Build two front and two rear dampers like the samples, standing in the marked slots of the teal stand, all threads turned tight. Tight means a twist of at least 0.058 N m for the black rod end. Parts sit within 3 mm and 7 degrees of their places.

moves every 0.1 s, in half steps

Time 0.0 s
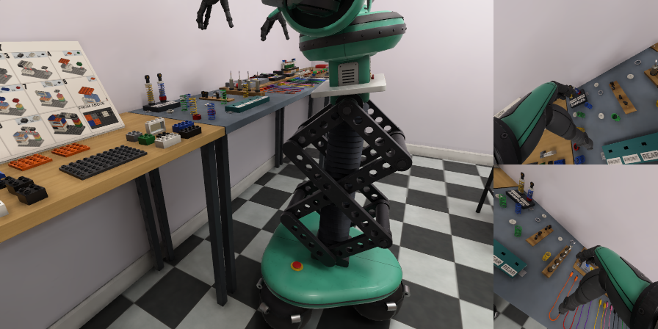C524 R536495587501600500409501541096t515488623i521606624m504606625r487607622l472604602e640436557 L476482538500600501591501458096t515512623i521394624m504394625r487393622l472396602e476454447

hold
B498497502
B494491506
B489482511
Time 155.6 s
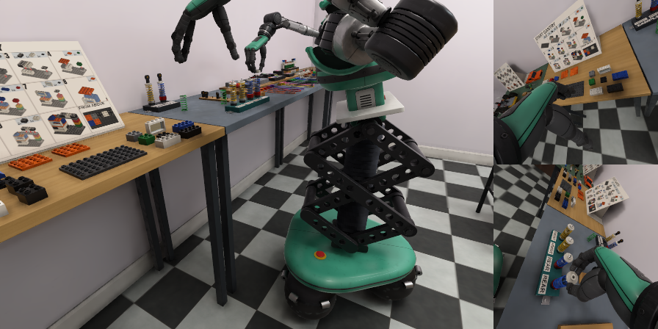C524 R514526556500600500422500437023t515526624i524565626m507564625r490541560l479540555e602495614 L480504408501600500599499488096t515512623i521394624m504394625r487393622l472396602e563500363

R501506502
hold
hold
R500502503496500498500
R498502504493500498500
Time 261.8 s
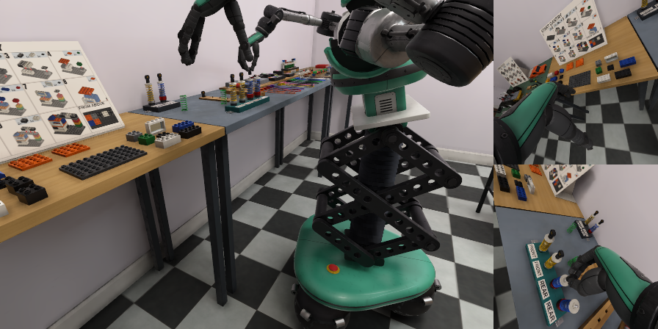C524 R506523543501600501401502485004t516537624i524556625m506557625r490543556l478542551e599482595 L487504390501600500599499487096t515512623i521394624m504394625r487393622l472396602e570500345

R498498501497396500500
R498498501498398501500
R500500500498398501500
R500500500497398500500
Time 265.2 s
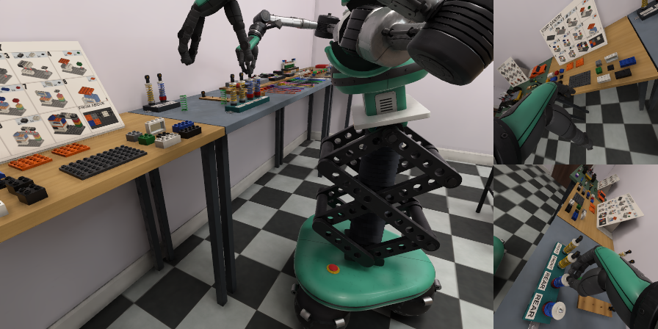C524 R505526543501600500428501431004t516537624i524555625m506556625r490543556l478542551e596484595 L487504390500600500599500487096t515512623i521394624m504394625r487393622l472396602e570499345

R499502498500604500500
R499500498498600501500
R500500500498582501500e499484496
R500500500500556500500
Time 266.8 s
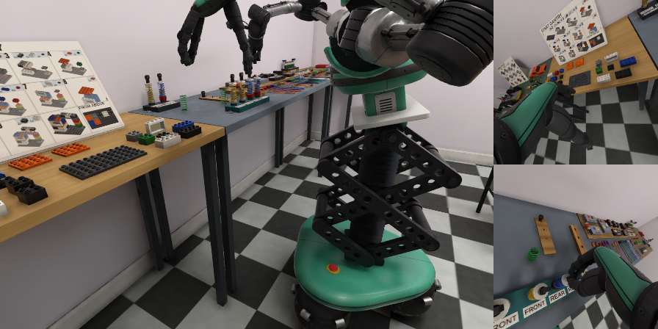C524 R505526544499600500483500599007t515536624i524557626m506558626r490543556l478542551e569465579 L487504390501600500599499487096t515512623i521394624m504394625r487393622l472396602e570500345

R500500500500488497500t500498500i500502500m500502499
R502502499499432498500t500497500i500503500m500503500e547508532
R503500500499398498500t500492500i500509500m500508500r500499504l501498502
R503498500500384500500l500499502
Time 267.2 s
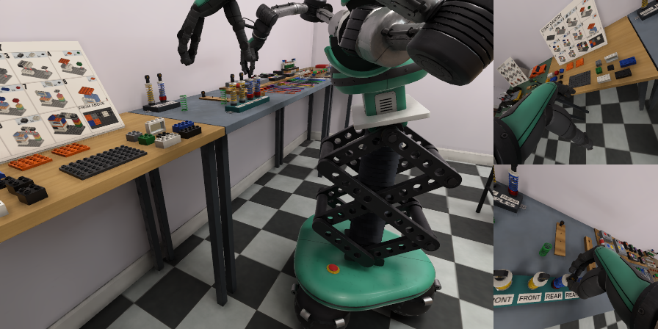C524 R505526543501600500438501578018t515531624i524563625m506564625r490542558l478541552e577466584 L487504390501600500599499487096t515512623i521394624m504394625r487393622l472396602e570499345

R502500499500382500500r500498507l501498506
R502500499500384500500l500500504
R502498499498386501500r500501503l500499502
R503498500498390501500r500500502l500500502
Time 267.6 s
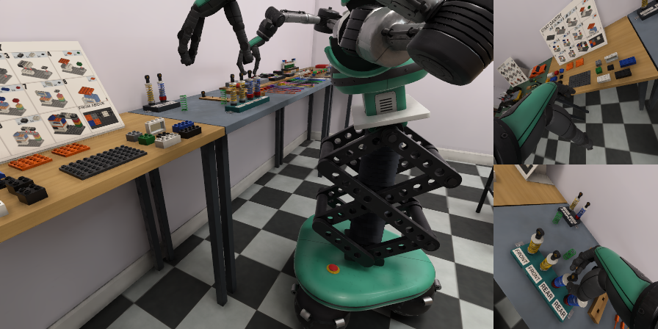C524 R506526543502600501400502507024t515527624i524566625m506567625r490541563l478540556e595478594 L487504390501600500599499487096t515512623i521394624m504394625r487393622l472396602e570499345

R501498502498394501500r500500502e541534511
R500498503498396501500r500499502
R498498501497398502500l500500502
R498498501497396500500e473504498
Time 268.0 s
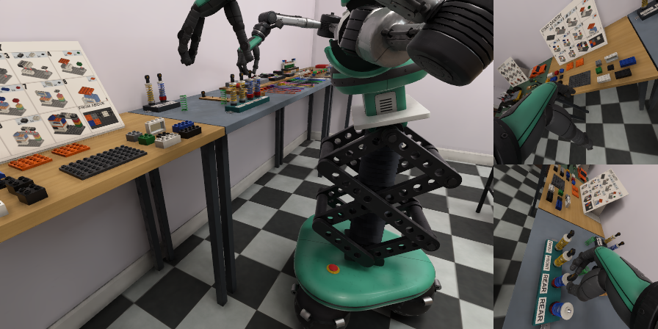C524 R506526543501600501422501438024t515527624i524566625m506567625r490541565l478540559e599484595 L487504390501600500599499487096t515512623i521394624m504394625r487393622l472396602e570500345

R501498502497396500500l501500501
R500498500497392500500l501499501
R498500501497386500500t500501500i499498500m500498500e417494480
R498500501500384500500t500504500i499494500m500495500
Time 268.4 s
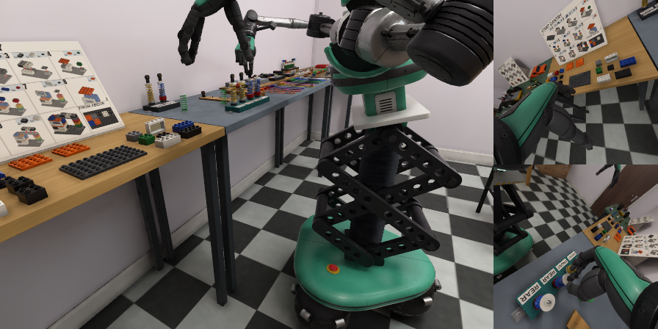C524 R506526544501600500490500401023t515528624i524565626m506566625r490540566l479539560e586483593 L487504390500600500599500487096t515512623i521394624m504394625r487393622l472396602e570500345

R500498500500388500500
R500500500499422498500t500504500i500494500m500495500
R500500500499464498500t500503500i500494500m500495500
Rt500503500i500494500m500495500
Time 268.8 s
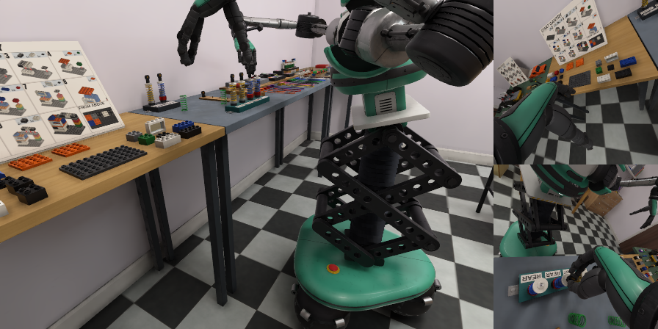C524 R506526544501600499535499406011t515532624i523558626m506559625r490540566l479539560e572484588 L487504390501600500599499487096t515512623i521394624m504394625r487393622l472396602e570500345

Rt500503500i500494500m500495500
Rt500504500i500494500m500495500
Rt500499500i500499499m500495500
R500500500501518502500t500501500i500497499m500499500e515492506
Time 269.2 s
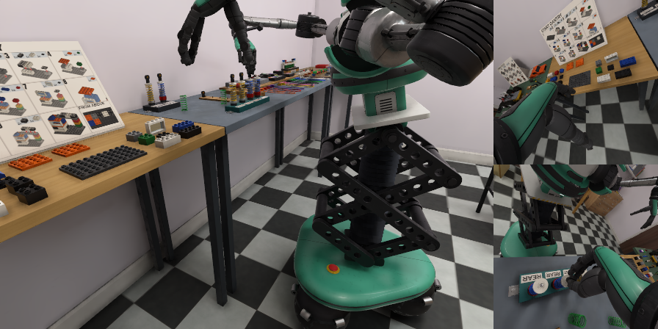C524 R506526544501600500535499406006t515533625i524554626m506554626r490540566l479539560e572484588 L487504390501600500599499487096t515512623i521394624m504394625r487393622l472396602e570500345

R500500500503560500500t500507498i499495498m500498498l500500499
R501500502503598500500t501514496i499493498m499497497r500500497l500500497
R503500500500614500500t502517494i498493497m499494496l501500497e597502535
R502500499498616501500m499493497r500500497
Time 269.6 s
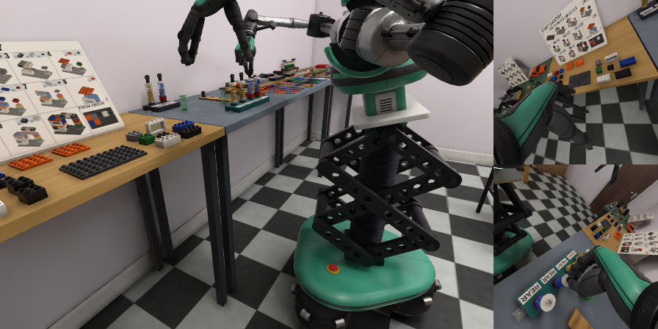C524 R506526544502600501467502406003t514535624i524552625m506555625r490540563l479539557e586483593 L487504390501600500599499487096t515512623i521394624m504394625r487393622l472396602e570500345

R500500497500612503500t503515495i498493497r500500497l501501497
R499498498500606503500i498492497
R499498498500604503500r500500497l500500498e545494503
R499498498500602503500r500500497l500500498
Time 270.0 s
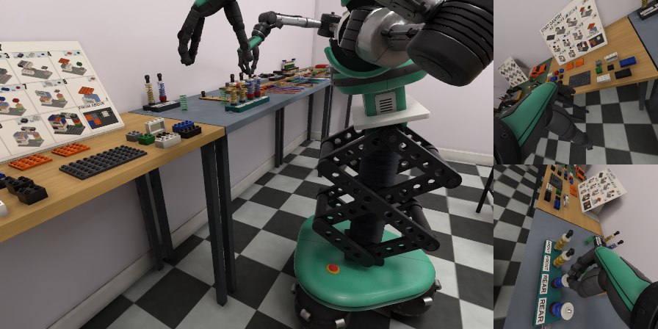C524 R506526543501600500411501455003t515535624i524552625m506554625r490540560l479539555e599483595 L487504390501600500599499487096t515512623i521394624m504394625r487393622l472396602e570500345

R500498497500600500500
R499500498500600500500r500501497l500501498
R497500500500604500500e456456485
R497498500501610502500
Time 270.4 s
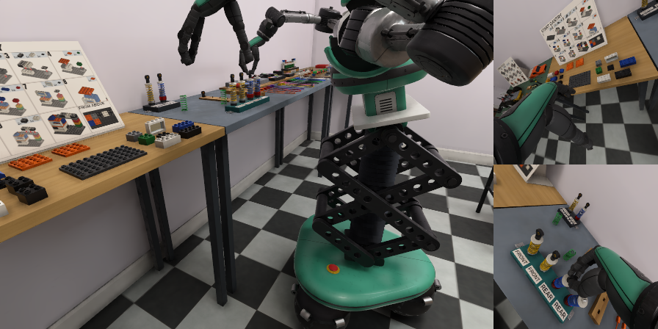C524 R505527543501600499401501516003t515535624i524552625m506554625r490541557l479540552e596478594 L487504390501600500599499487096t515512623i521394624m504394625r487393622l472396602e570500345

R498498501502616499500r499501499l500501499
R500500500502618499500e400438448
R498500501502618499500t501507498i499496499m500496498r500501500
R500498500502616499500t500499500i500499500m500500501r501499500l500499501e405460434
